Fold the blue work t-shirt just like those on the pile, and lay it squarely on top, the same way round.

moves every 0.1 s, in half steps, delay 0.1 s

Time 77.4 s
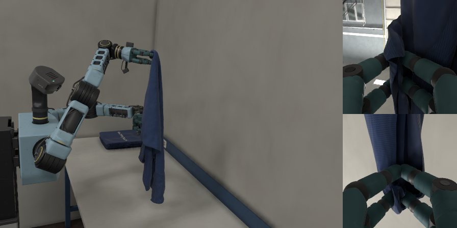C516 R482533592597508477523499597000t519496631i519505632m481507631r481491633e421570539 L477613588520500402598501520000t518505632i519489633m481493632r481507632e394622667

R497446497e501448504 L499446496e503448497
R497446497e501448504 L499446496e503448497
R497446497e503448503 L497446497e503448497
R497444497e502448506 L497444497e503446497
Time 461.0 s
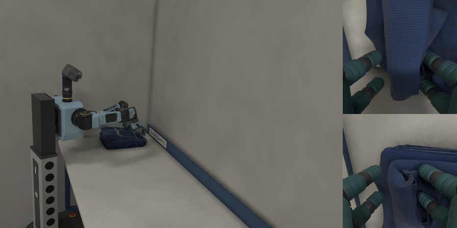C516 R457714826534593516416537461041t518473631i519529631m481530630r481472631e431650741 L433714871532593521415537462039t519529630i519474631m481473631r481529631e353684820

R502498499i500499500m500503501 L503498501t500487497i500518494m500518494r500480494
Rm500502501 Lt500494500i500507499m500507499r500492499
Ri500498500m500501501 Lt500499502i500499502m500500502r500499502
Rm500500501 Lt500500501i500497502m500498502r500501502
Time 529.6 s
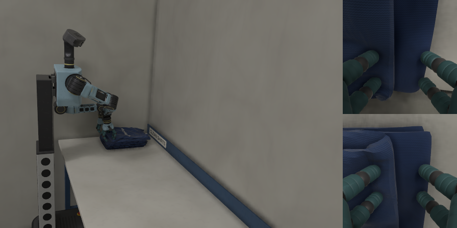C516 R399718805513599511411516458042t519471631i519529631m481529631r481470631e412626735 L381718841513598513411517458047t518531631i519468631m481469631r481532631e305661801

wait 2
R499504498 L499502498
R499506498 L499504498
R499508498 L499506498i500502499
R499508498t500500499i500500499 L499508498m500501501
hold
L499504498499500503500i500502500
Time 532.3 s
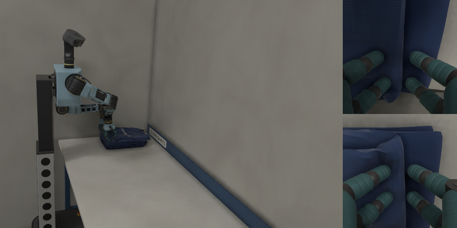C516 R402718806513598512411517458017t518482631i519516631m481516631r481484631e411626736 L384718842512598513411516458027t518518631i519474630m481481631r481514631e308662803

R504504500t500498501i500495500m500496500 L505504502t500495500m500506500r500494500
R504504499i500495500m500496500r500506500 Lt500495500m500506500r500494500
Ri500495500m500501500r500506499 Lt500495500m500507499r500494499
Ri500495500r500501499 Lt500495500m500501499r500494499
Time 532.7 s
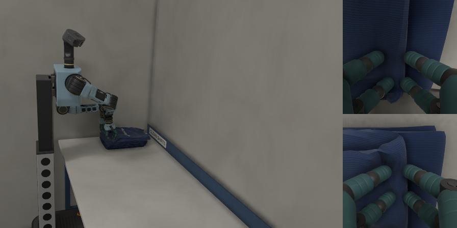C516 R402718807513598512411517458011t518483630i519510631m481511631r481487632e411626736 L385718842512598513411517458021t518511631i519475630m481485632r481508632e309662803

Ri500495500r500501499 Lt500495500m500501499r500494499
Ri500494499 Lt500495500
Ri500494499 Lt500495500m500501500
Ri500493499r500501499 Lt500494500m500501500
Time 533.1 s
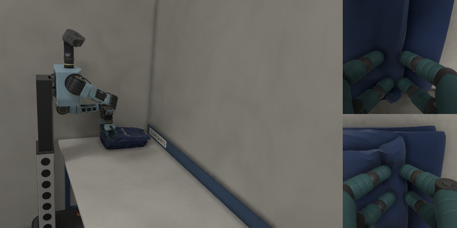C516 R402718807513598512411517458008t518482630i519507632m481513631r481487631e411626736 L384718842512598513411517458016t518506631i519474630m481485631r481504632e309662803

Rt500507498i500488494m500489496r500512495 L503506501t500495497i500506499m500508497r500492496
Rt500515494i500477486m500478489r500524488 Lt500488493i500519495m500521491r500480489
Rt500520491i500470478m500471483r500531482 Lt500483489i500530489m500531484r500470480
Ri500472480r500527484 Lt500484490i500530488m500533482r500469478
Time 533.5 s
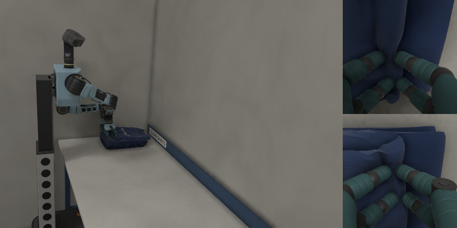C516 R402718807513598512411517458003t518484630i519502631m481508629r481492629e411626736 L385718842512598513411517458007t518500629i519477630m481485631r481502631e309662803

hold
Rt501518492
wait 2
R502502499 L500502500
R502500499 L497500499
R499496498 L497496499
R499494498 L497494499
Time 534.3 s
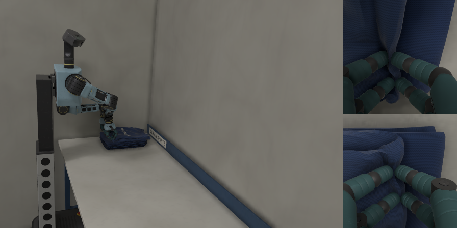C516 R402718807513599511411516458000t518485629i519502630m481508629r481492629e411626736 L385718842512598513411516458000t518497628i519481629m481486631r481502631e309662803

R499492498 L497492499
R499492496 L497492497
R494494496 L494494496
R491496493 L491496495i500525488
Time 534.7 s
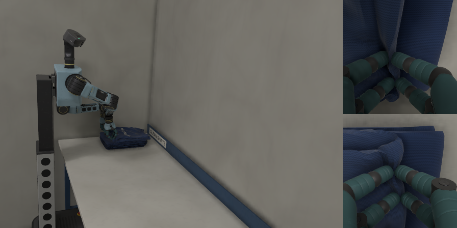C516 R402717807512599511411516458000t518485629i519502630m481508629r481492629e412626735 L384717843512599513411516458000t518497628i519481629m481486631r481502631e309662803

R488498492 L489498494
R488498492 L488498492
R486498493 L488498492
R486500491 L488498492
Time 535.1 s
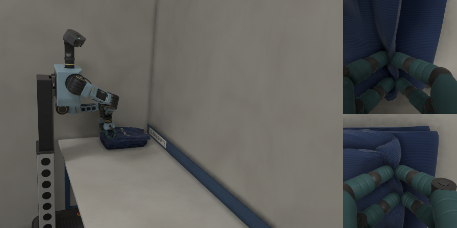C516 R401716806513599511411516458000t518485629i519502630m481508629r481492629e412625735 L383716842512599513411516458000t518497628i519481629m481486631r481501631e307661803

R486500491 L487500494
R486500491 L486500493
R486500491 L486500493m500533481
R486500491 L488500492
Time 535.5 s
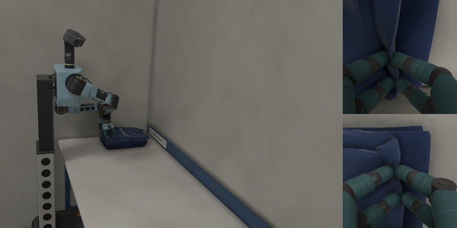C516 R399716805513599511411516458000t518485629i519502630m481508629r481492629e413625735 L381716841512599513411516458000t518497628i519481629m481486631r481501631e305661802

R487500490 L489500494
R487500490 L489498494
R488500492 L487498494
R486498493 L486498493
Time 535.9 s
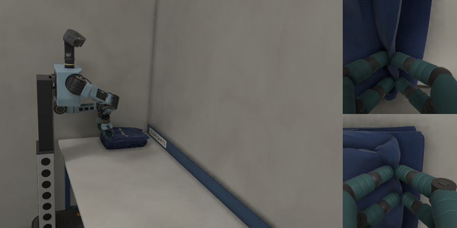C516 R397716804513599512411516458000t518485629i519502630m481508629r481492629e413625734 L380716840512599512411516458000t518497628i519481629m481486631r481501631e304661801

R486498491 L486500493
R486498491 L486500493
R487500490 L488500492
R488500492 L489498494
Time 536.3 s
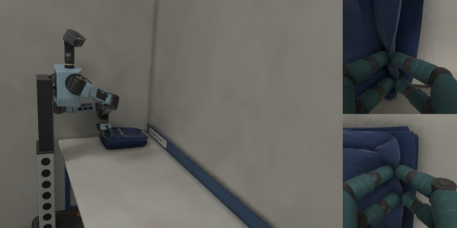C516 R395716803513599511411516458000t518485629i519502630m481508629r481492629e413625734 L378716840512599512411516458000t518497628i519481629m481486631r481501631e302660800

R491500493
hold
L497500497
hold
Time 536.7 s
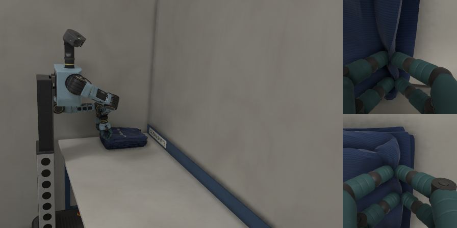C516 R393716802513599511411516458000t518485629i519502630m481508629r481492629e413626734 L377716839512599513411516458000t518497628i519481629m481486631r481501631e301660800

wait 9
R497500497 L496500495
R494502496 L491502495
R493504494 L489502494
R493504494 L489502494
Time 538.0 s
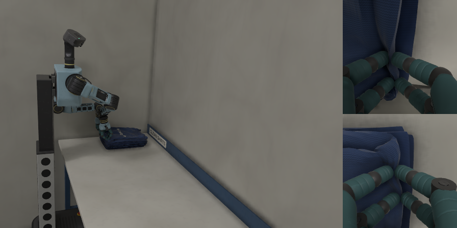C516 R393717802512599511411516458000t518485629i519502630m481508629r481492629e413626734 L376717839512599513411516458000t518497628i519481629m481486631r481501631e300660800

hold
hold
L497500497
hold
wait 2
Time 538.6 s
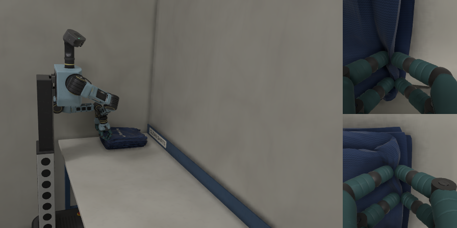C516 R393717802512599511411516458000t518485629i519502630m481508629r481492629e413626734 L375717838512599513411516458000t518497628i519481629m481486631r481501631e299659799

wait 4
R497500497i500473481 L497500497
R494500496t500512495i500482487m500482489r500518489 L494500496t500495496i500519492m500525487r500479486
R491500495t500497500i500505498m500502499r500498499 L493500494t500514502i500504499m500505496r500504497
R491500493t500485502i500526501m500520502r500479502 L491500495t500531504i500489502m500486500r500526501
R491500493t500482502i500531501m500524502r500475502 L491498495t500529503i500484502m500482500r500531500
R493498494t500482502m500522502r500474502 L493498494t500523501i500483502m500481501r500528501
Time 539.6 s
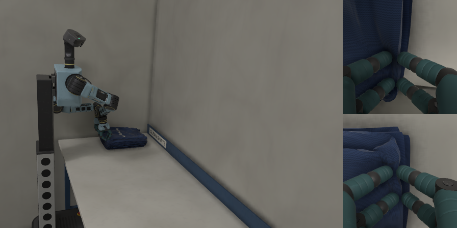C516 R392717801512599511411516458009t518482629i519508629m481512629r481488629e413626734 L374717838512599513411516458012t518510630i519482629m481485630r481507630e298659799

R494500496t500488500i500513500m500511500r500485500 L493498494t500510500i500488501m500490501r500514500
R494500496t500492500m500504500r500496500 Li500495500m500496500r500505500
R494500496i500501500r500501500 L493498494i500499500
R493498494t500503500i500494500m500494500r500506500 L491498495i500502500
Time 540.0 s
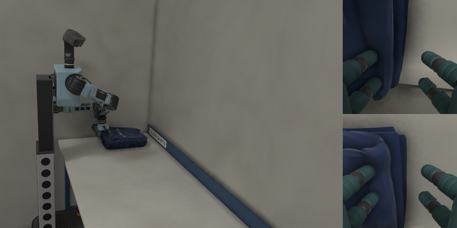C516 R391717801512599511411516458052t518463631i519532631m481532631r481466631e413626734 L373717837512599513411516458050t518532631i519466631m481469631r481532631e297658798

R493498494t500512498i500485497m500485497r500515497 L491500495
R493498494t500520496i500475493m500475493r500524493 L491498495
R493492494t500518496i500478493m500477493r500523493 L494492496
R494486496t500510499i500488497m500488497r500512497 L496484495
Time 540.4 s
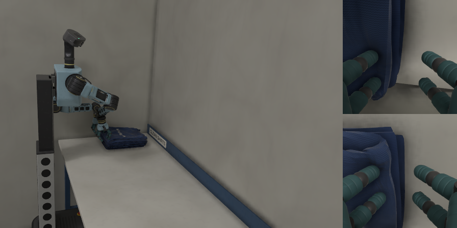C516 R390717800512599511411516458030t518473629i519519629m481519629r481478629e413626734 L372717837512599512411516458049t518532631i519468631m481468631r481532631e296658798

R497478497t500504501i500498501m500498501r500502501 L499478496
R497476497t500490504i500519506m500520506r500482506 L499476496
R497476497t500485503i500524505m500524505r500478505 L497476497
R497476497 L497476497e500502496
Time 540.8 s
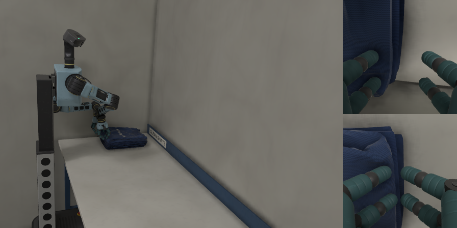C516 R389714800512599511411516458014t518481629i519512627m481511628r481487628e414625734 L372714837512599512411516458048t518532631i519468631m481468631r481532631e296658797

R497476497i500511501 L497476497e500502496
R499476498 L499476496e503502497
R505474496498500501500 L501474497502500499500
R509470496 L506472498501500497500
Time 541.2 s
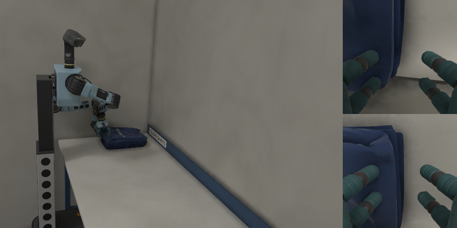C516 R389711800512599511411516458046t518469631i519531631m481531631r481469631e415623733 L371711837512599513411516458048t518532631i519468631m481468631r481532631e296658797

R516468496496500501500 L508472499503500497500
R518468497497500503500 L510472498503500497500
R518468497 L510472498505500496500
R518468497497500503500 L509472496
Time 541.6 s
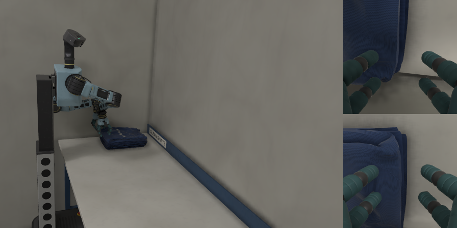C516 R391706800512599510410515458047t518468631i519531631m481531631r481469631e417621733 L372706837513598514411518458048t518532631i519468631m481468631r481532631e296658797

R517466495 L508472499505500496500
R516468496497500503500 L508472499
R512476497 L506480498
hold
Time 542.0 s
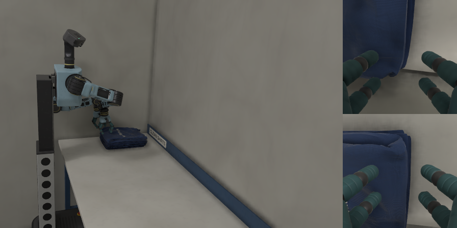C516 R394701800510599509410513458047t518468631i519531631m481531631r481469631e420618731 L374702837515598516411520459048t518532631i519468631m481468631r481532631e296658797

hold
hold
hold
R514486497498500501500t500488500i500512500m500512500r500488500
R527474498t500476500i500524500m500524500r500476500
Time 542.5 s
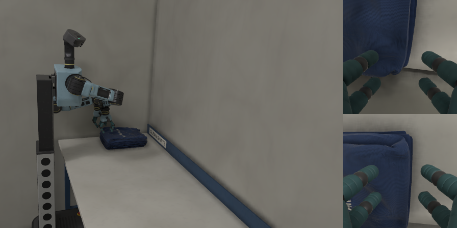C516 R395699800509599508410512458047t518468631i519531631m481531631r481469631e421617731 L375701837515598516411521459048t518532631i519468631m481468631r481532631e297658797

R540464497497500503500t500470500i500530501m500530501r500470501 L499498498
R544462498i500523500r500477500
R547460499497500503500t500487499i500515499m500515499r500485499
R547460499
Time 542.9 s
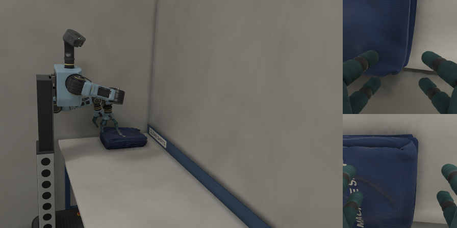C516 R400695800508599507410510458104t518439632i519559632m481559632r481441632e423615729 L375701837515598516411521459048t518532631i519468631m481468631r481532631e297658797

R547458499
R546460497497500503500m500502500
R546460497
R547460499497500503500
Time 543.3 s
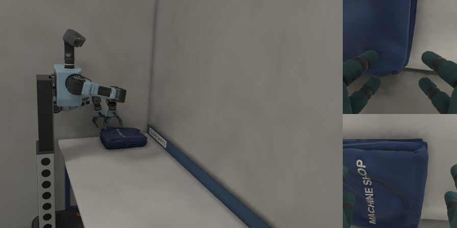C516 R407688800507600506410508457112t518434631i519566631m481565631r481434631e426611727 L375701837515598516411521459048t518532631i519468631m481468631r481532631e297658797

R547460499
R547458499497500503500
R547458499
R546458497497500503500
